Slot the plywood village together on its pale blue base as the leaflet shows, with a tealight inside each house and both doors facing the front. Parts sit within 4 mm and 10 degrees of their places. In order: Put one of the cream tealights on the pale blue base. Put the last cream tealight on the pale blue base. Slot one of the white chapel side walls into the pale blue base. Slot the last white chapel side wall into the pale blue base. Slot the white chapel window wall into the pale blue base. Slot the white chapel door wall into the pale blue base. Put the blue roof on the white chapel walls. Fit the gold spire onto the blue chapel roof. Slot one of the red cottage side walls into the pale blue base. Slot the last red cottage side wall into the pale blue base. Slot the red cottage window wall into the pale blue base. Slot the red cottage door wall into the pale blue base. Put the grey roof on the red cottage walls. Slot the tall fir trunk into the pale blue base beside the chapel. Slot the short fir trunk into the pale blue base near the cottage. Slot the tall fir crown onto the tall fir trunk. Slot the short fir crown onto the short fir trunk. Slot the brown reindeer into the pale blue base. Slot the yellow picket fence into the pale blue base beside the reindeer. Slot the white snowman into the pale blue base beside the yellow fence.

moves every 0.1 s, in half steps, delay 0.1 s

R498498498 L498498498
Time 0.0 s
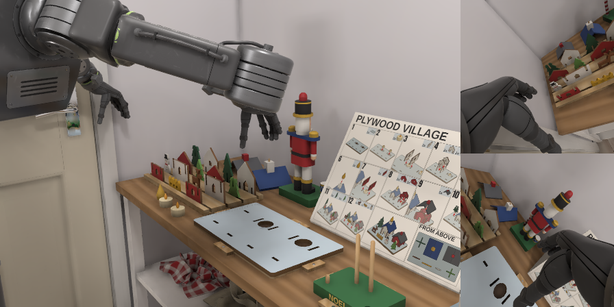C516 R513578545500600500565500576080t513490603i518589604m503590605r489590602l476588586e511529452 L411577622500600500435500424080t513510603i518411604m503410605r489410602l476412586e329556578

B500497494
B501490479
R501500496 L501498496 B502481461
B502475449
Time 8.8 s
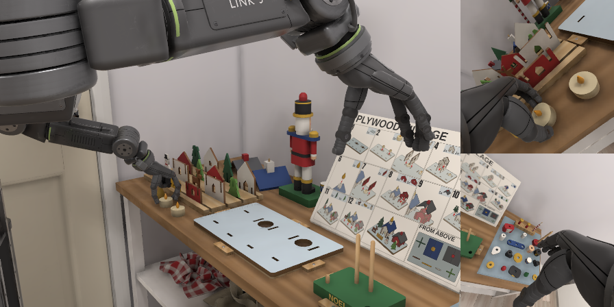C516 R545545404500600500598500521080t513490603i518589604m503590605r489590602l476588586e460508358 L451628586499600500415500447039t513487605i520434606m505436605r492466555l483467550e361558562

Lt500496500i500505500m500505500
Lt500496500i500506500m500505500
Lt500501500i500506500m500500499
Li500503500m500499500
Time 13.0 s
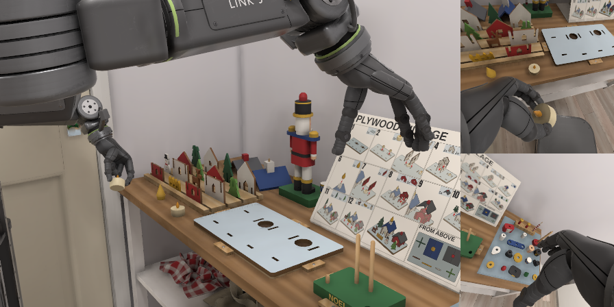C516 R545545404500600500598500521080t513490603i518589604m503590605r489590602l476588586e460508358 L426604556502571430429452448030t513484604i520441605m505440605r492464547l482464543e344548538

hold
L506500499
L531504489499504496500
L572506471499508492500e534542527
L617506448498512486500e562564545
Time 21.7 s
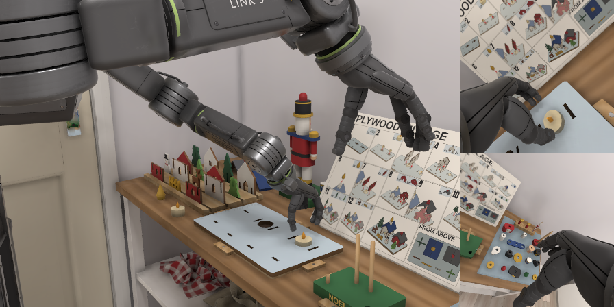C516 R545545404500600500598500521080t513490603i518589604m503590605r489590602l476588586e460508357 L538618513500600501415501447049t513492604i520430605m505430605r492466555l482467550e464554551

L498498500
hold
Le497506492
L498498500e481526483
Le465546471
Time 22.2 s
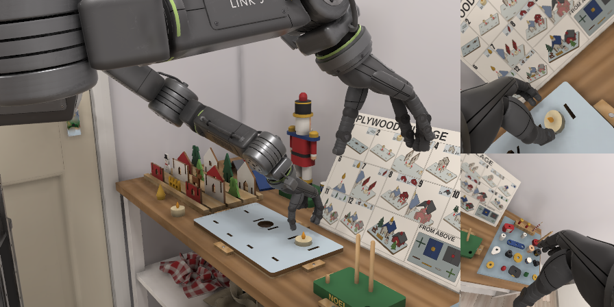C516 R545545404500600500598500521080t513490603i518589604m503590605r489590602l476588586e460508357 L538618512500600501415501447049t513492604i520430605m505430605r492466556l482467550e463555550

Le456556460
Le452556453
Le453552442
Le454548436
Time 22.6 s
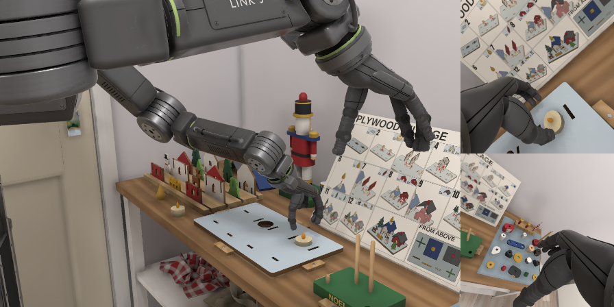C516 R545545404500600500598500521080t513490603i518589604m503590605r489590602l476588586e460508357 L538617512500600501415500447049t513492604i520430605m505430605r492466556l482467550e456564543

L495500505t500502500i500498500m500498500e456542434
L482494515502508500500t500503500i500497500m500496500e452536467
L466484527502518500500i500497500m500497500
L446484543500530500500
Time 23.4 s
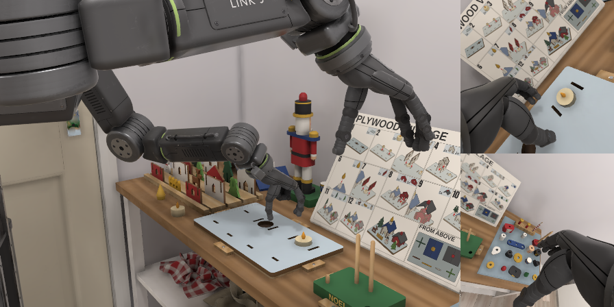C516 R545545404500600500598500521080t513490603i518589604m503590605r489590602l476588586e460508357 L524616523500600502404501472055t513495604i520427605m505427605r492466556l482467550e434575552

L414500560498550500500
L414500560498550500500
L412500562498550500500
L412502562498550502500e434440611
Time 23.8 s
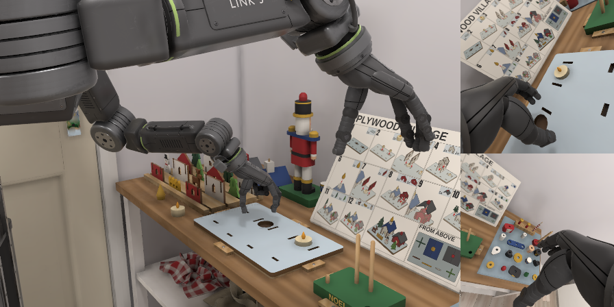C516 R545545404500600500598500521080t513490603i518589604m503590605r489590602l476588586e460508357 L512616532501600501400501497055t513495604i520427605m505427605r492466556l482467550e424572565

L412502562498550502500e440428608
L414502562498548502500e445418603
L415502564498548502500
L415500564498548502500
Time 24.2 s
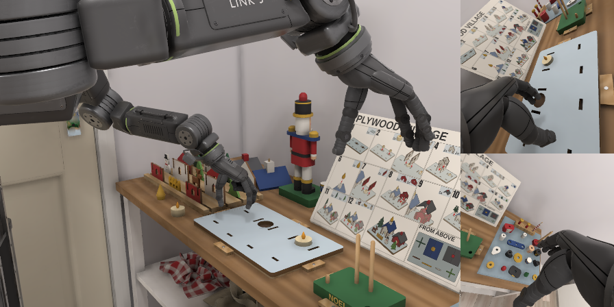C516 R545545404500600500598500521080t513490603i518589604m503590605r489590602l476588586e460508357 L496616543501600501404500529055t513495604i520427605m505427605r492466556l482467550e410558587

L415502564498550502500
L415502564498550502500
L415502564498548502500
L415500564498548502500
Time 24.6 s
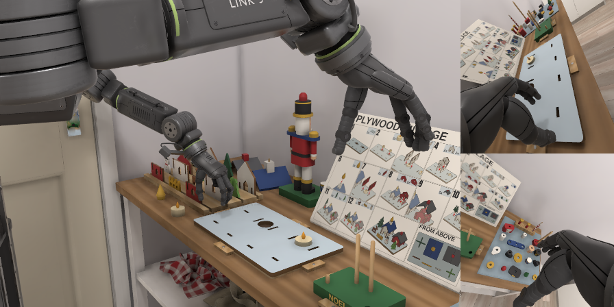C516 R545545404500600500598500521080t513490603i518589604m503590605r489590602l476588586e460508357 L484616551500600501415500552055t513495604i520427605m505427605r492466556l482467550e406546597

L415500566498548500500
L419500565498548500500
L424504562500546500500
L435514550500538500500
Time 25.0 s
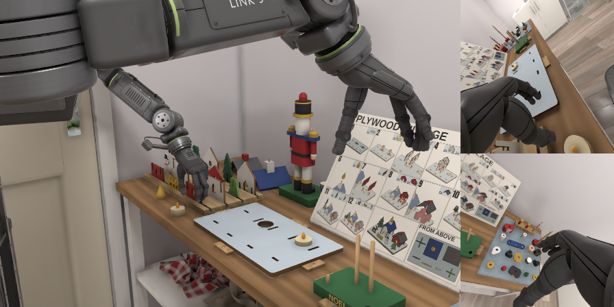C516 R545545404500600500598500521080t513490603i518589604m503590605r489590602l476588586e460508357 L470616561500600500433500574055t513495604i520427605m505427605r492466556l482467550e402530604

L444524543500530500500
L462524528
L480514515500510500500
hold
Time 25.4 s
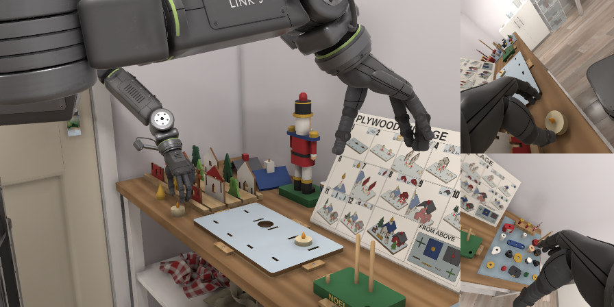C516 R545545405500600500598500521080t513490603i518589604m503590605r489590602l476588586e460508357 L462620568500600500445500584055t513495604i520427605m505427605r492466556l482467550e400526605

hold
hold
L498500500
L496508501
L494524503498500500500
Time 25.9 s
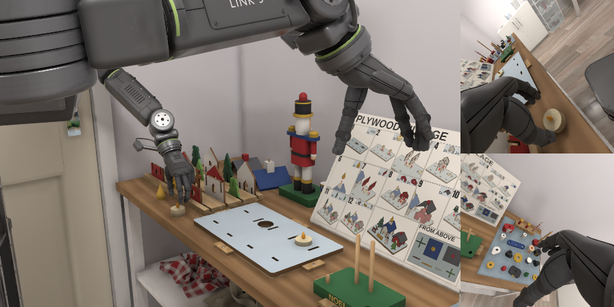C516 R545545404500600500598500521080t513490603i518589604m503590605r489590602l476588586e460508357 L461620568500600500447500585055t513495604i520427605m505427605r492466556l482467550e400526605

L494538503
L496544501
L498538500
L498524500
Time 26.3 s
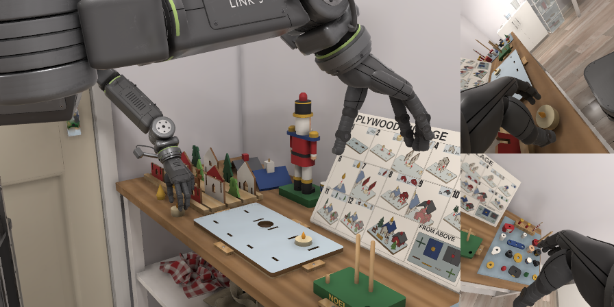C516 R545545405500600500598500521080t513490603i518589604m503590605r489590602l476588586e460508357 L461627568500600499447501585055t513495604i520427605m505427605r492466556l482467550e400531603

hold
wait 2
Lt500497500i500502500m500502500
Lt500494500i500505500m500505500
Li500505500
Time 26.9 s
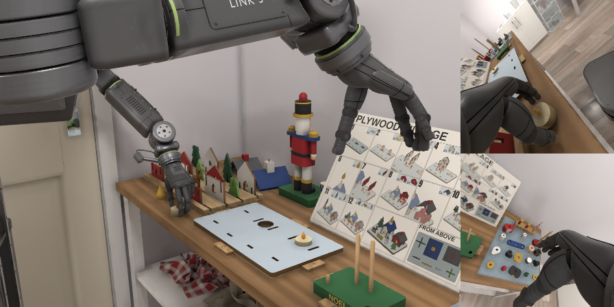C516 R545545404500600500598500521080t513490603i518589604m503590605r489590602l476588586e460508357 L461628568500600499447501585051t513493604i520428605m505428605r492466556l482467550e400532603

Lt500495500i500505500m500505500
Lt500496500i500505500m500505500
Lt499496500i500505500m500505500
Lt499496500i500505500m500505500
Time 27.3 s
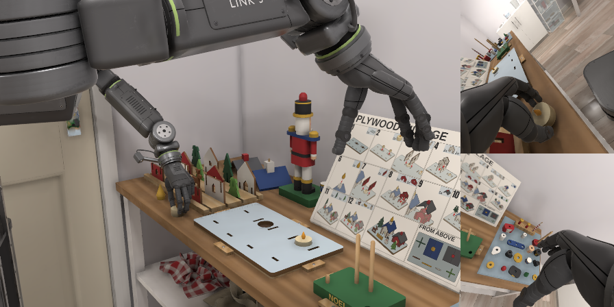C516 R545545404500600500598500521080t513490603i518589604m503590605r489590602l476588586e460508357 L461628568500600499447501585039t513487604i520435605m505435605r492466556l482467550e400532603

Lt500496500i500505500m500505500
Lt500496500i500505500m500505500
Lt500501500i500505500m500505500
Lt500497500i500501500m500501500
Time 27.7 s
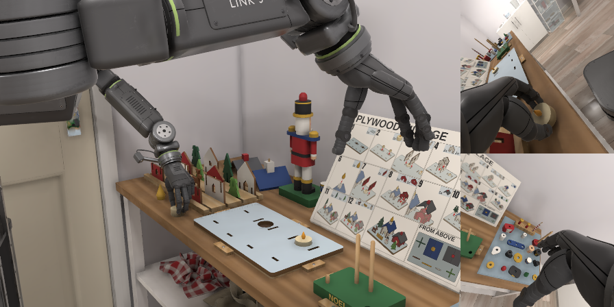C516 R545545404500600500598500521080t513490603i518589604m503590605r489590602l476588586e460508357 L461628568500600499447501585033t512485605i520439606m505439606r492466556l482467550e400532603

Lt501490498i499503499m500503498r500500498l500500499
Lt501483497i499504499m500504498l501500498
Lt501484497i499506499m500506498r500500497
Lt501485497i499508498m500508498l501500498
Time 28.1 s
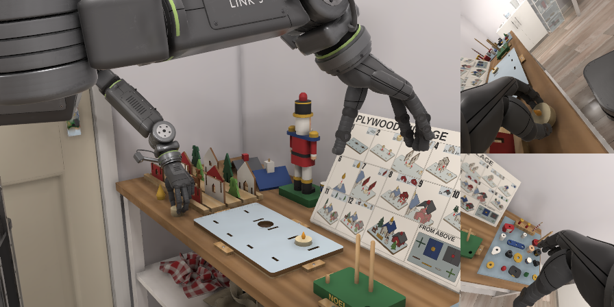C516 R545545405500600500598500521080t513490603i518589604m503590605r489590602l476588586e460508357 L461628568500600499447501585031t513483604i520439605m505439605r492466554l482467549e400532603

L498490498i499509498r500500498l501500498
L498478498r500500498
L498464500t501485497r500500498l500500498
L500456500t501490498i500505499m500506499r500500498l500500498
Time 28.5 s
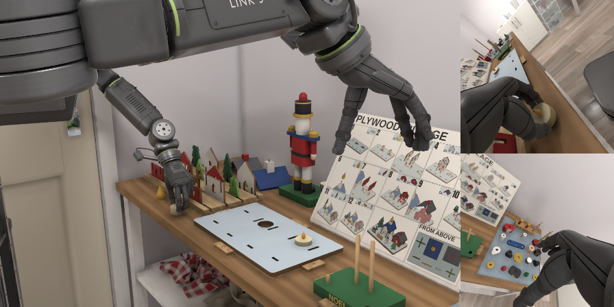C516 R545545405500600500598500521080t513490603i518589604m503590605r489590602l476588586e460508357 L461626568500600499447501584031t513483604i520440605m505439605r492466552l483467547e400531603

L498462500r500500498
Lr500500498l500500498
Lr500499498
hold
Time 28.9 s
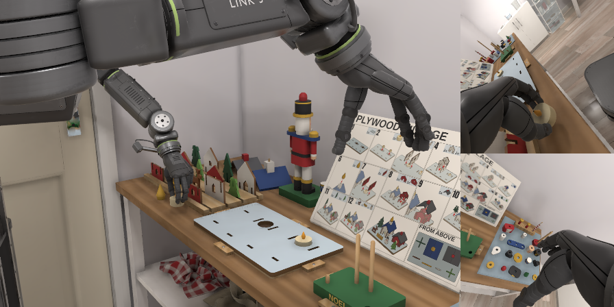C516 R545545404500600500598500521080t513490603i518589604m503590605r489590602l476588586e460508357 L461621568500600499447501584031t513484604i520440605m505439605r492466549l482467544e399526605

hold
L500474500
L500448500m500505498r499499499l500499499
L498434500
L498436498
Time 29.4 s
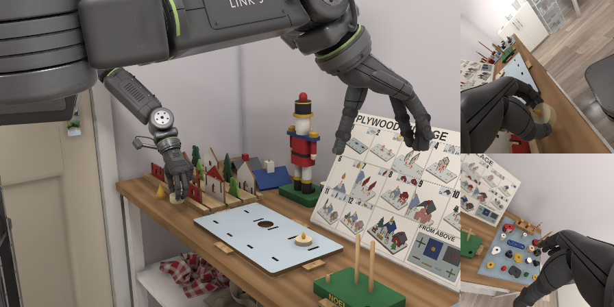C516 R545545405500600500598500521080t513490603i518589604m503590605r489590602l476588586e460508357 L461616568500600499447500584031t513484604i520440605m505439605r492465548l482466543e399521606

L498456498t501487498i499506499m500506498r500499499l500499500
hold
hold
Lt501487497
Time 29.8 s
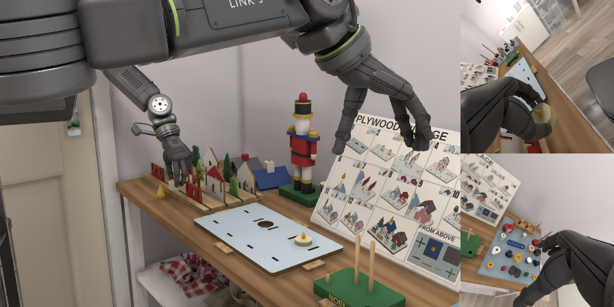C516 R545545404500600500598500521080t513490603i518589604m503590605r489590602l476588586e460508357 L461609568500600499446500584031t513484605i520440605m505439605r491464547l482465543e398517607

hold
L498498500
L501498496
L511502482498502502500
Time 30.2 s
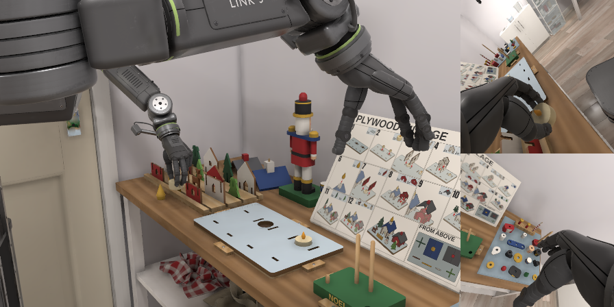C516 R545545405500600500598500521080t513490603i518589604m503590605r489590602l476588586e460508357 L461609568500600499447501584031t513483604i520440605m505439605r491464547l482465543e398517607

L535506450495502505500
L566506413491506509500e550584484
L595500380489508510500e583604473
L613488364490512512500e610604463
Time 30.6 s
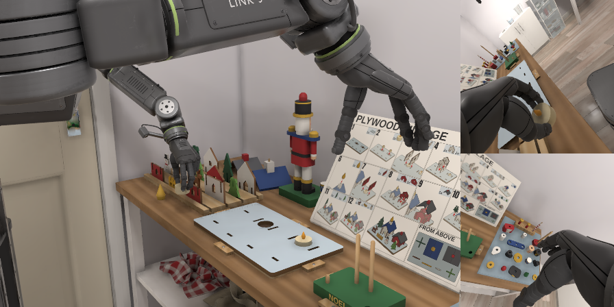C516 R545545405500600500598500521080t513490603i518589604m503590605r489590602l476588586e460508358 L470610556495600495449502586031t513483604i520440605m505439605r491464547l482465543e404528605

L611478368490512512500t501485497i499507498m500507498e617590456
L593474391491512509500m500508498e605566458
L560478426
L529486461i499507499
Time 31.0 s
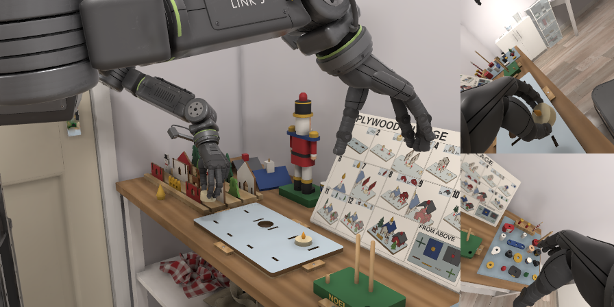C516 R545545404500600500598500521080t513490603i518589604m503590605r489590602l476588586e460508357 L485607539489599490454503589031t513483604i520440605m506439605r491464547l482465543e419539599

Lm499507498
Lt501489498i499505499m499505498
L498498500
hold
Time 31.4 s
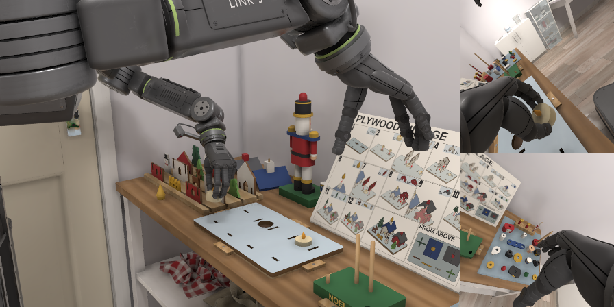C516 R545545404500600500598500521080t513490603i518589604m503590605r489590602l476588586e460508357 L488606535489599490455504589031t513483604i520440605m505439605r491464547l482465543e423542597

Lm500505499
L517502504502498498500
L544504508505496493500
L574520511507494491500
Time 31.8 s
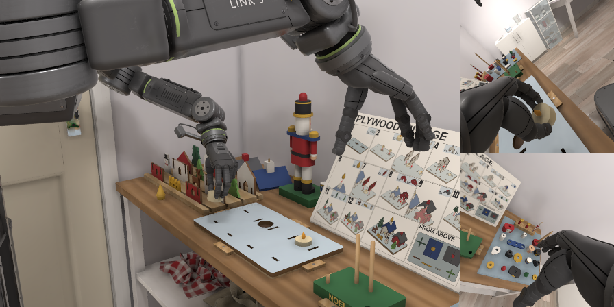C516 R545545404500600500598500521080t513490603i518589604m503590605r489590602l476588586e460508357 L489606536489599490454504589031t513483604i520439605m505439605r491464547l482465543e424542597

L595538514510492488500
L605554514510490486500t500487498i500507499m500507498
L608560516512490484500t500486497
L595562514510490486500t500485497i499508499m500508498
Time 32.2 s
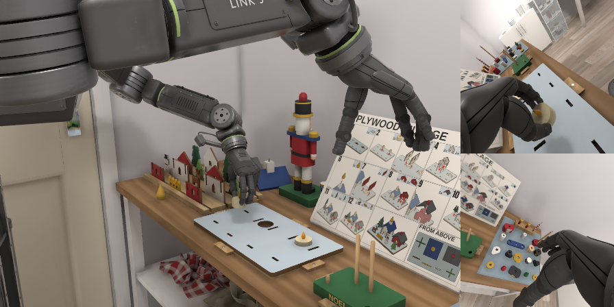C516 R545545404500600500598500521080t513490603i518589604m503590605r489590602l476588586e460508357 L505613538496600495451502587031t512483604i520440605m505439605r491464547l482465543e432547592

L575560513508492489500t501485497
L548546509507494491500
hold
L509510503
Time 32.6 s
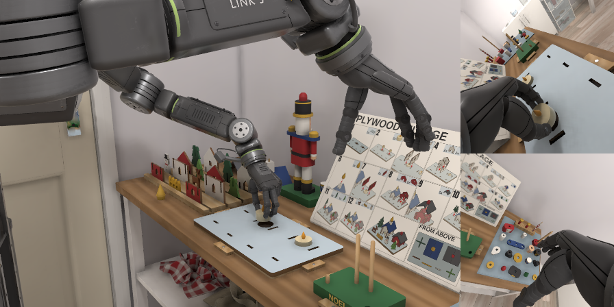C516 R545545404500600500598500521080t513490603i518589604m503590605r489590602l476588586e460508357 L517622540501600499447502585031t512483604i520440605m505439605r491464547l482465543e440552583

Lt502488498i500506499m500506498
Lt502489498i500505499
Lm500505499
L498502500500500502500t501489498i499505499
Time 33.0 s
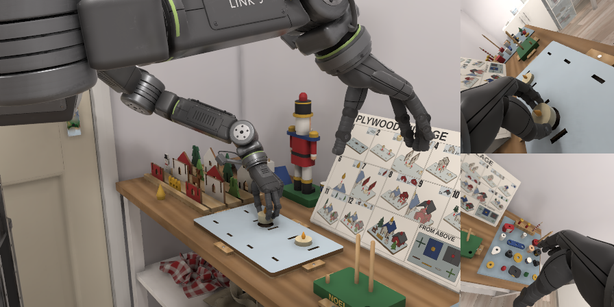C516 R545545404500600500598500521080t513490603i518589604m503590605r489590602l476588586e460508357 L518623540503600500447501585031t513484604i520440606m505439605r491464547l482465543e441553582

L498506500497500505500
L498510500
L498514502496500503500
L498516500
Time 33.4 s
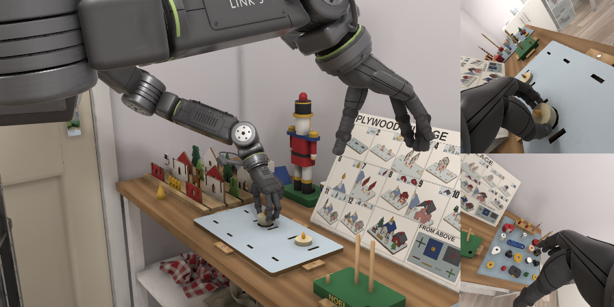C516 R545545404500600500598500521080t513490603i518589604m503590605r489590602l476588586e460508357 L518625540500600498447502585031t513484604i520440606m505439605r491464547l482465543e442554581

L498516500
L496514501
L496510501
hold
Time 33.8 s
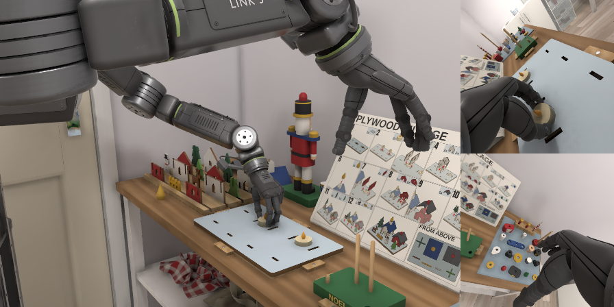C516 R545545404500600500598500521080t513490603i518589604m503590605r489590602l476588586e460508357 L518627540500600498447502585031t513484604i520440606m505439605r491464547l482465543e442555580

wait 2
Lt500493499i500503499m500504499
Lt500498500i500501500m500501500
Lt500501500i500499500m500499500
Lt500501500i500499500m500498500
Lt500502500i500498500m500498500
Lt500502500i500497500m500497500
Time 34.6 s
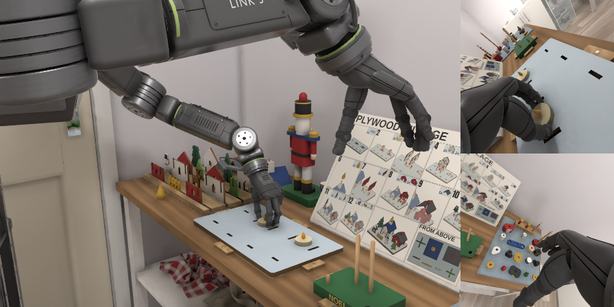C516 R545545404500600500598500521080t513490603i518589604m503590605r489590602l476588586e460508357 L518627540500600498447502585035t513486605i520438606m505437606r491464547l482465543e442555580

Lt500507500i500492500m500493500r500500501l500500501
Li500492500m500493500r500503503l500501503
Lr500502505
Lt500502500r500501503l501502504
Lr500500502l500500503
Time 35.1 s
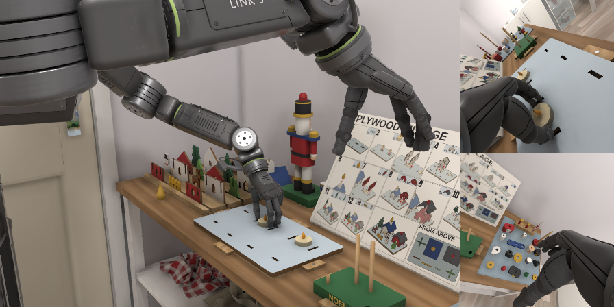C516 R545545404500600500598500521080t513490603i518589604m503590605r489590602l476588586e460508357 L518627540500600498447502585049t512491605i520430606m505430606r492466551l481466546e442555580

Lr500500502
L498492502l500500501
L498474502r500500502l501500501
L498458502r500500502
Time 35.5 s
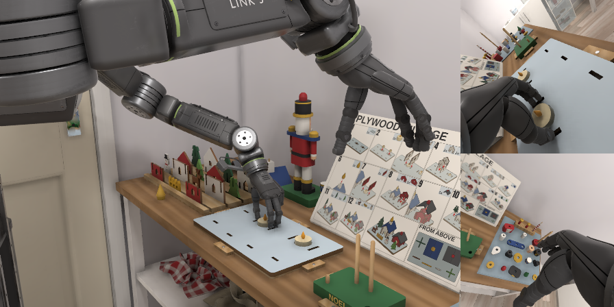C516 R545545404500600500598500521080t513490603i518589604m503590605r489590602l476588586e460508357 L518627540500600498447502585050t512492605i520429606m505430606r492466553l481466548e442555580

L498448502
L498450500r500500502l500500501e501474522
L498464500
L498482500l500501501
